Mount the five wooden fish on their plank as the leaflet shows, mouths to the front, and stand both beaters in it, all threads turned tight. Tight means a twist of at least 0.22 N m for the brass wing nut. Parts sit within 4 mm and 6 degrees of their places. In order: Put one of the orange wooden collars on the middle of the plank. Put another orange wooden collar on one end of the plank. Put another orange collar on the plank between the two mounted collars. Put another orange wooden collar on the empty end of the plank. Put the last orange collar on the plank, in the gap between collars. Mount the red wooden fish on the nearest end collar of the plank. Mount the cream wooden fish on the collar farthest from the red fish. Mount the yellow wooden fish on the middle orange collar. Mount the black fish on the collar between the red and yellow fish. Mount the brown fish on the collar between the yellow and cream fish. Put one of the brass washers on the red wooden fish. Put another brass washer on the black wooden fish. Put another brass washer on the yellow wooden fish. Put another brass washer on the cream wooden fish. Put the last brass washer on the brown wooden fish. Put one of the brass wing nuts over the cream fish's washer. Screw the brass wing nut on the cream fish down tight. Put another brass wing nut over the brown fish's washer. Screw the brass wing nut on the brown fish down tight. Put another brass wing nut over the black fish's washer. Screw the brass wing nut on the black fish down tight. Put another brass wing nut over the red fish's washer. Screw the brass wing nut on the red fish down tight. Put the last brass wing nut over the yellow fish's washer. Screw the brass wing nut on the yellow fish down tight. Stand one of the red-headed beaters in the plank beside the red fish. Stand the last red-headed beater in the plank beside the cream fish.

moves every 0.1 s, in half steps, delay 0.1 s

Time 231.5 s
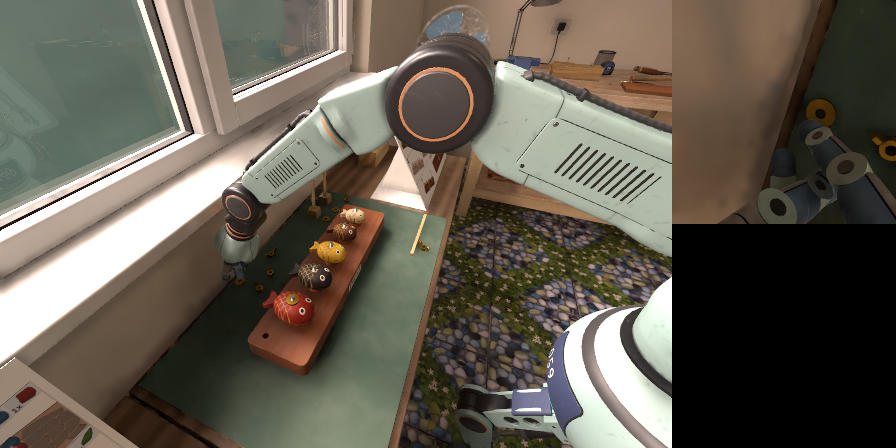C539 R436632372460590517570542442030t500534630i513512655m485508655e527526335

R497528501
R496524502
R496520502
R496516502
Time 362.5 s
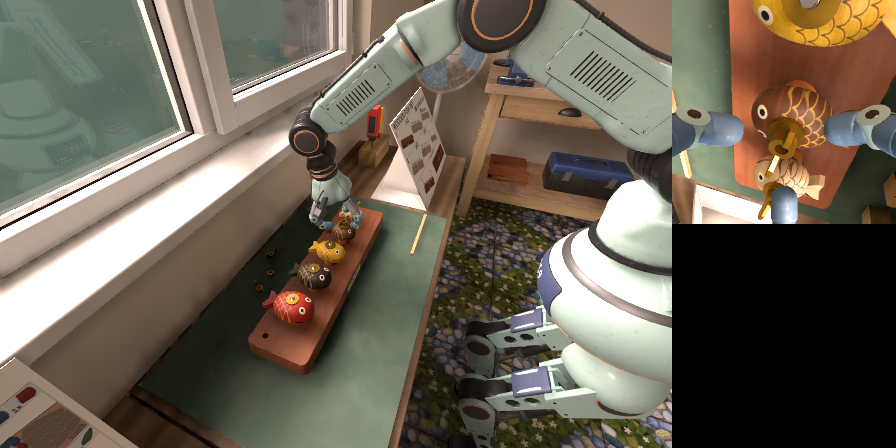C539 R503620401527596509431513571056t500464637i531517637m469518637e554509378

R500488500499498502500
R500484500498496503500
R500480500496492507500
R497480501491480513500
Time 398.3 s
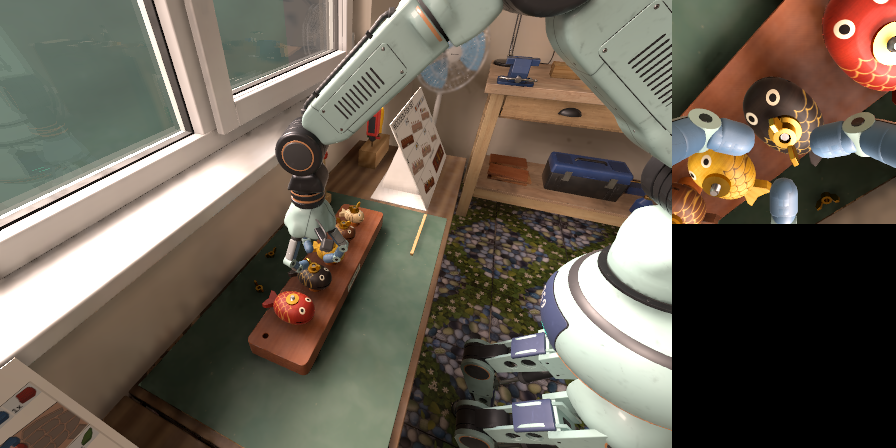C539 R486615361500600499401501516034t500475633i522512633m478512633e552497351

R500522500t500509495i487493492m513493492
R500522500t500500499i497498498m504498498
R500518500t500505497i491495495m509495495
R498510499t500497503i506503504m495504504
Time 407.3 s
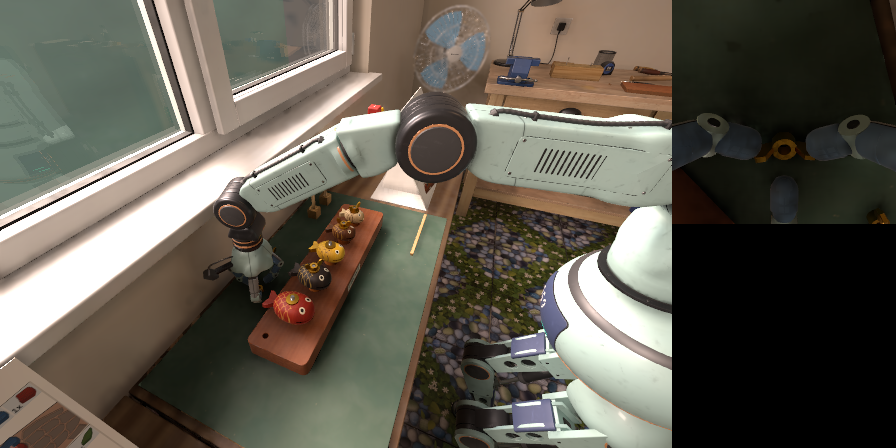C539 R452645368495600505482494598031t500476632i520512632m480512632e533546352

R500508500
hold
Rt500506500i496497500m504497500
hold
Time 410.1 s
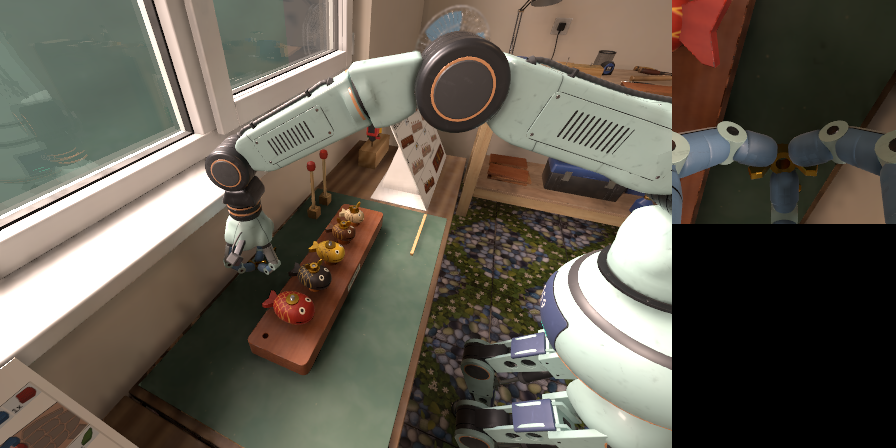C539 R458618362498600499407498537012t500486632i511506632m487508632e538522351

R553454446495404497500
R559466441494402498500
R563482439493402500500
R562494440493406500500
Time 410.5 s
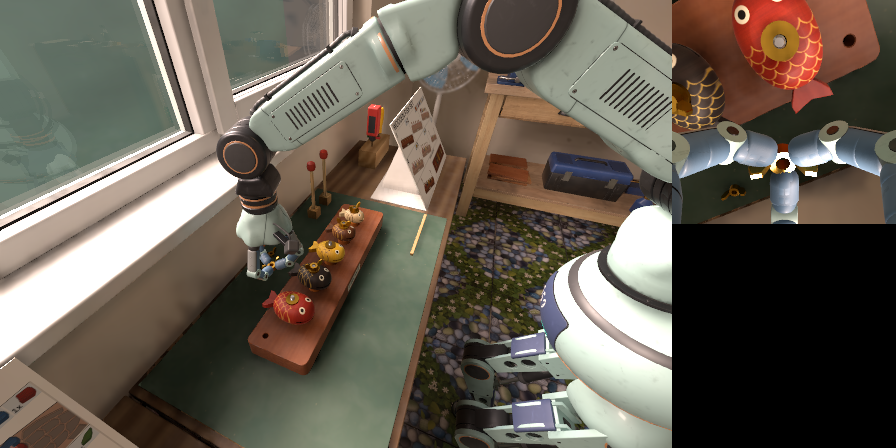C539 R470611349500600495406498465012t500486632i511505632m487508632e546505346

R549508451493424500500
R535518466496446499500
R518514483498472499500
hold
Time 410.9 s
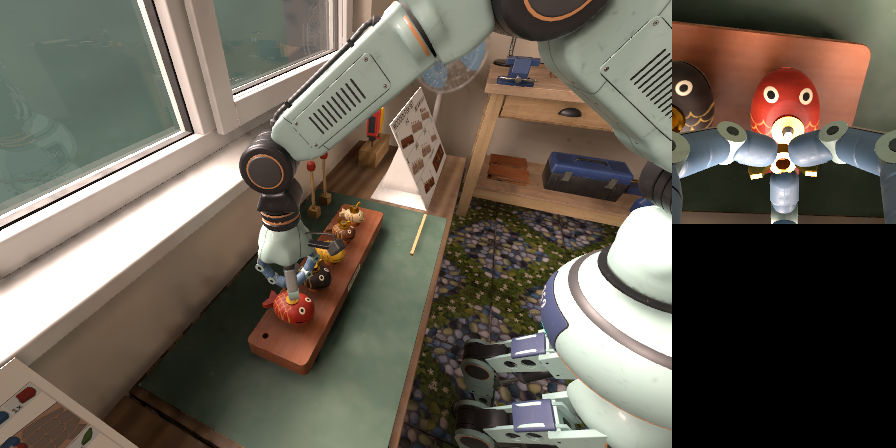C539 R478613341502600493429496429012t500486632i511505632m487508632e548501344

R500500500498500499500
R500500500
hold
R498500499i493498496m509494494
R495504497
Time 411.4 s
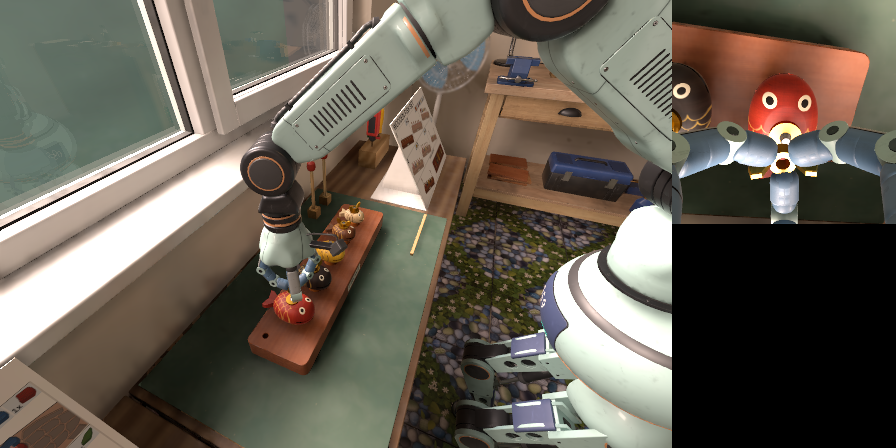C539 R479613341502600492429496429012t500486632i511505632m487508632e548501344

R493510496
R495514497
R498518499
R500518500
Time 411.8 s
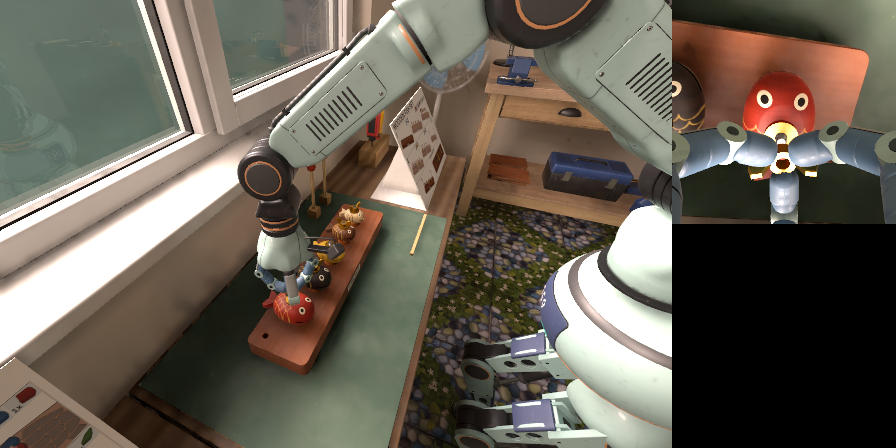C539 R477615340503600492429496429012t500486632i511506632m487508632e547503343

R500516500
R500510500
R500506500500504500500
R500502500500526500500
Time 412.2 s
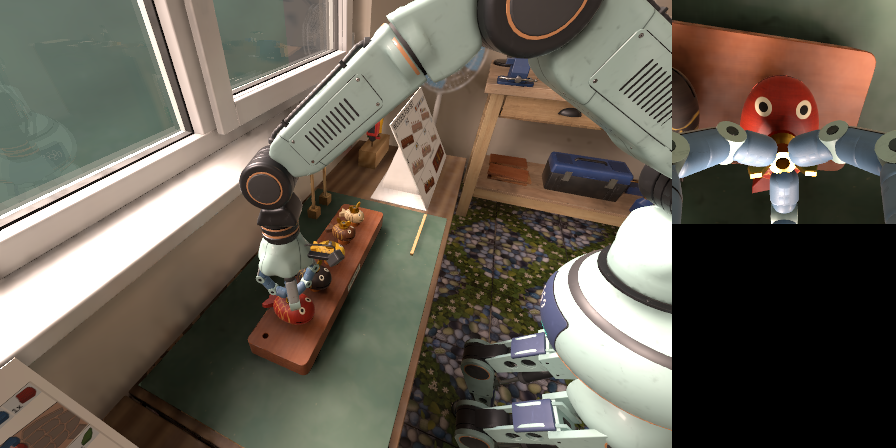C539 R478618340503600492429496430012t500486632i511505632m487508632e546505343

R500502500502554501500
R498502499502582501500i492500496m508494494
R498502499500600500500
R498502499500608500500
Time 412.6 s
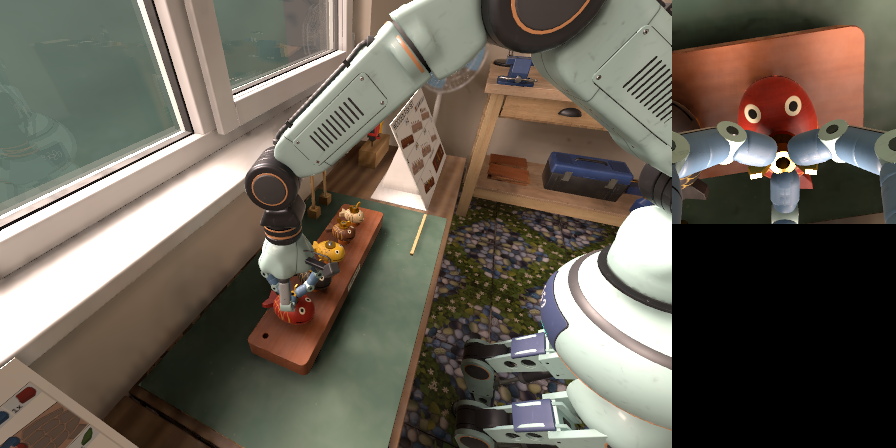C539 R477618340498600493405496470012t500486632i512505632m487508632e547503343

R498502499500610500500
R497502501500612500500
R497502501500610500500
R497500501500606500500
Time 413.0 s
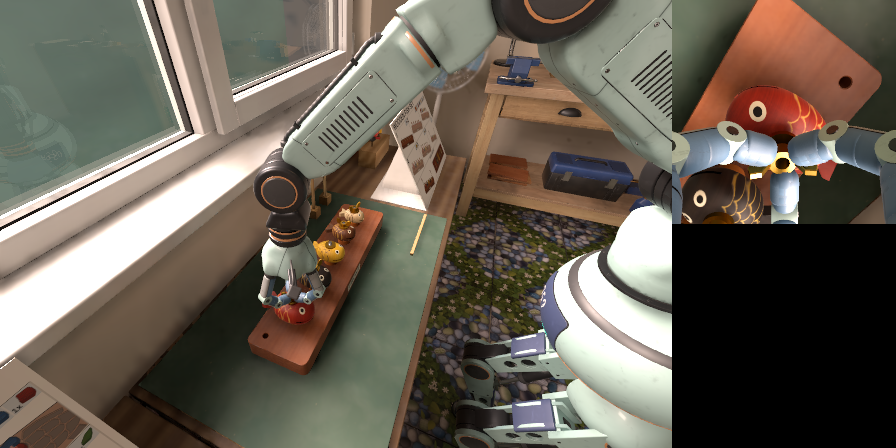C539 R477618340493600496414496550012t500486632i511505632m487508632e548501342

R499502502500600500500
R499502502500584500500
R499500502500560500500
R500500500500532500500
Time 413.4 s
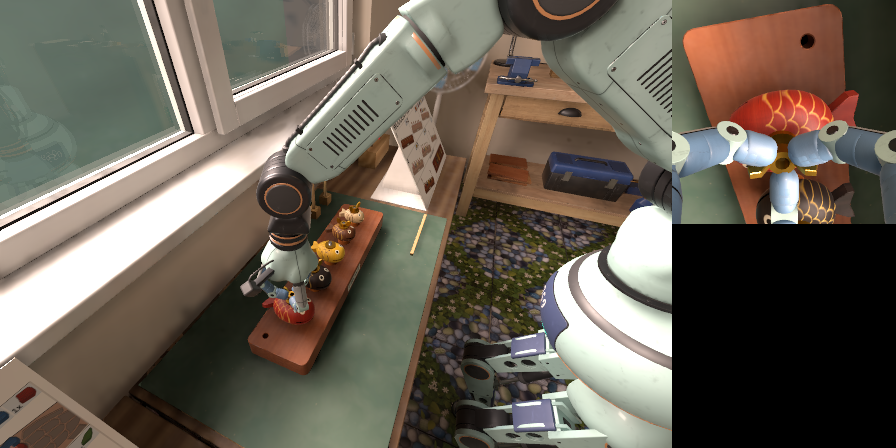C539 R477619341492600501465497594012t500486632i511505632m487508632e548501341

hold
R500500500500502500500
hold
hold
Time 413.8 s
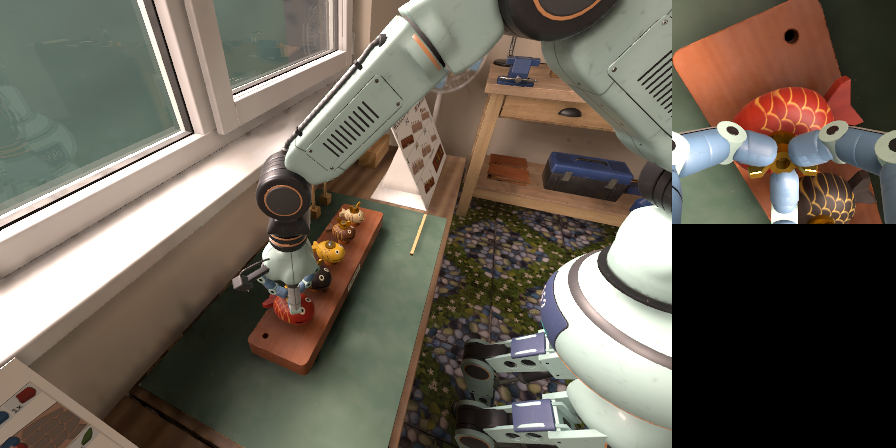C539 R477618341492600501474497596013t500486632i512506632m486508632e548501341

Rt500504498i494500498m507495496
Rt500501499i498500499m502498498
Rt500499500i501501500m499500500
Rt500497500i503502500m497502500
Rt500495500i505503500m496503500
Rt500482500i516510500m485509501
Rt500479504i519511505m483509505
Rt500485504i515509505m487507505
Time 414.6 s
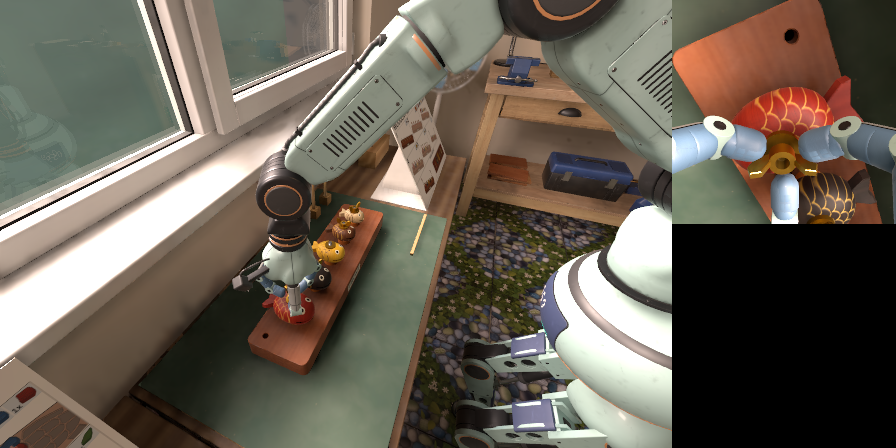C539 R477619341492600501474497596041t500471633i524513633m475515634e548501341

Rt500494503i507505504
hold
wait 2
R500498500
R500492500
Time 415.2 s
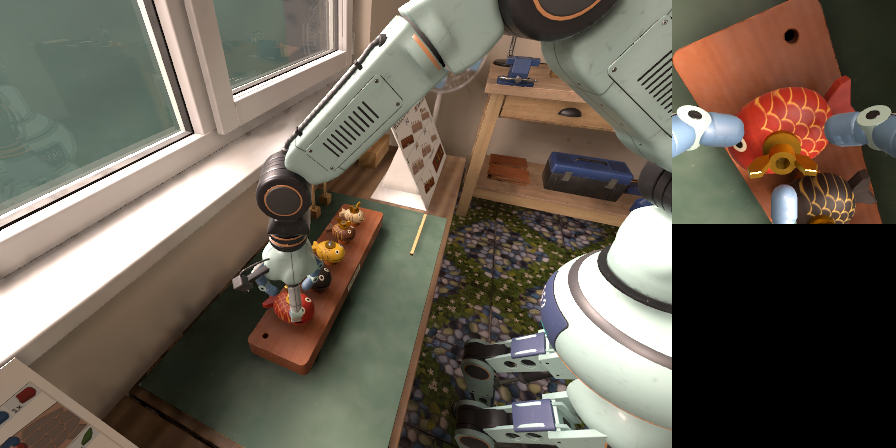C539 R477618341492600501474497596055t500465636i531518637m469518637e548501341

R500484500500498500500
R497478501501488498500
R496474499502474497500
R494476501503446495500
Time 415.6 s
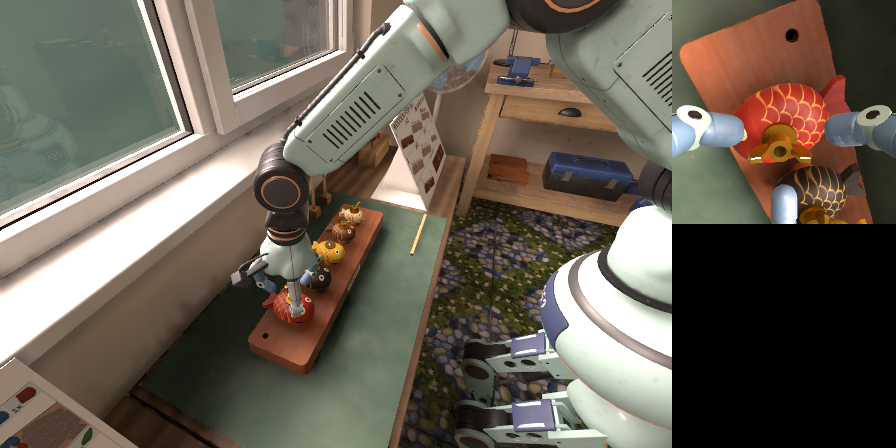C539 R476614341493600502464496593055t500465636i531518637m469518637e550499341

R493478503502422494500
R491484503500416493500
R491490503500420493500
R493496503500436493500
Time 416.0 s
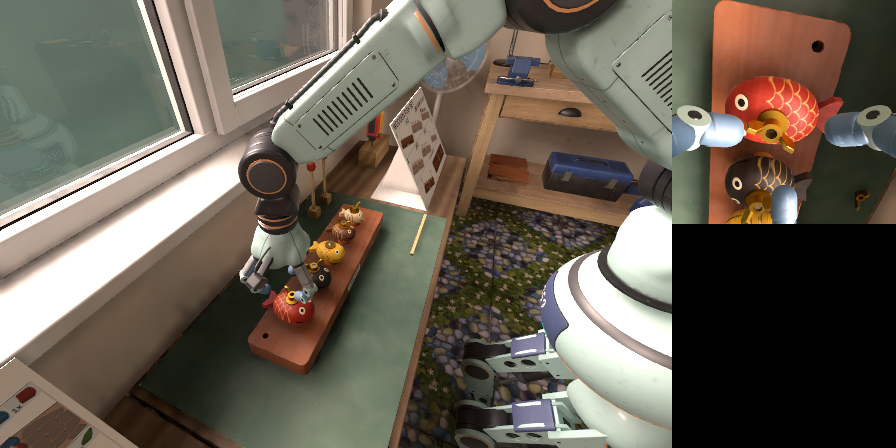C539 R475610341498600500418498557055t500465636i531518637m469518637e549500341

R496498502501458496500
R497500501501480498500
R500500500500494500500
R500500500
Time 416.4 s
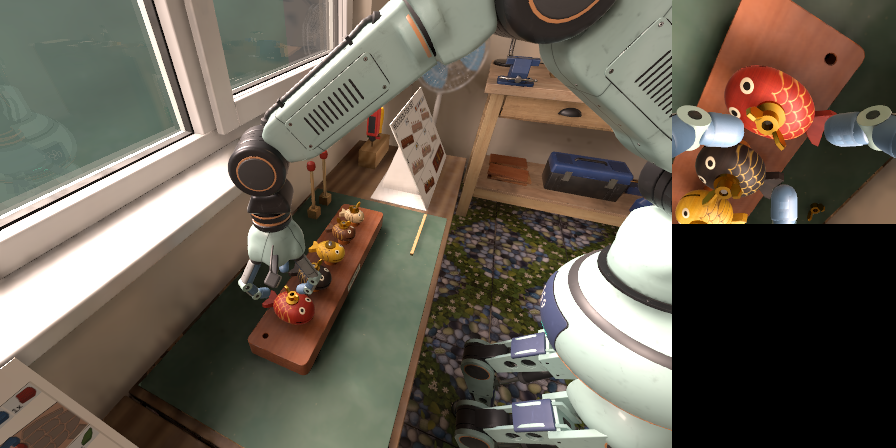C539 R474610342500600500408500539055t500465636i531518637m469518637e548501341

hold
R499500502t500498503i505502506m496502506
R498500511t500493509i506503508m494504508
R496500521m495503507
R492506526
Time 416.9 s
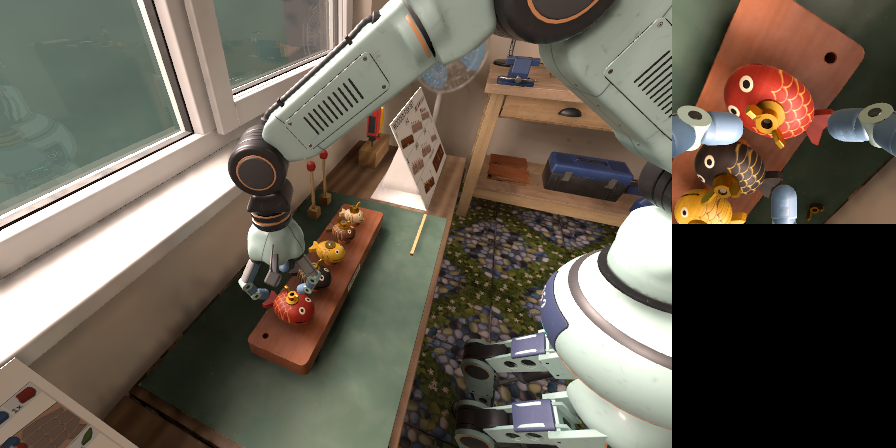C539 R474610343500600500408500539066t500460642i536521643m464521644e548502343

R489512524
R493516514
R499518502t500499500
R502512489500500500500
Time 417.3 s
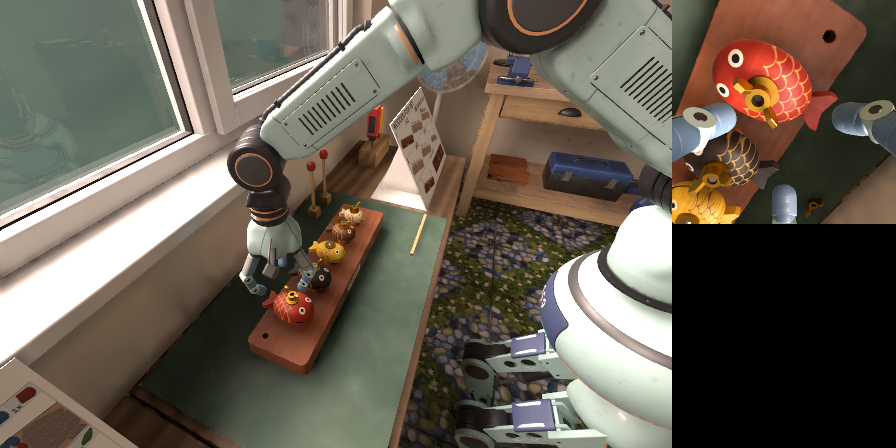C539 R472613347500600500408500540069t500458645i537521645m463522645e546504344

R504504479
R495500468
R480500465
R466502475
